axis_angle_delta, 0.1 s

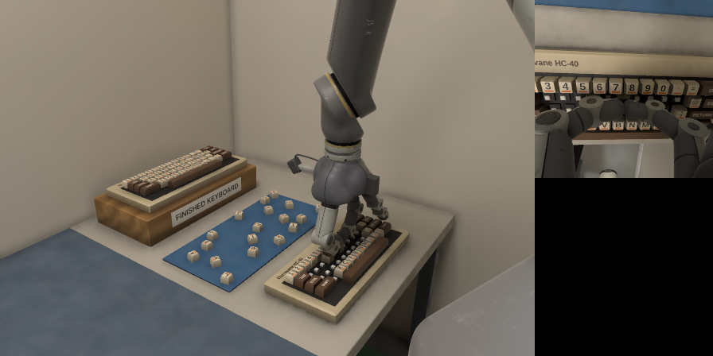R 513 -110 41, 2 -6 -100, 33 -94 6, 0, tips 0 -12 157, 30 124 157, 0 8 159, -30 121 160. Camera -16 405 497, 76 -51 -41, -56 -83 0

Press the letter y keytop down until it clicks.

position: 0.0 0.0 -1.8; thumb: 0.0 0.0 0.0; index: 0.0 -0.1 0.1; middle: 0.0 -0.2 0.0; ring: 0.0 0.2 -0.2
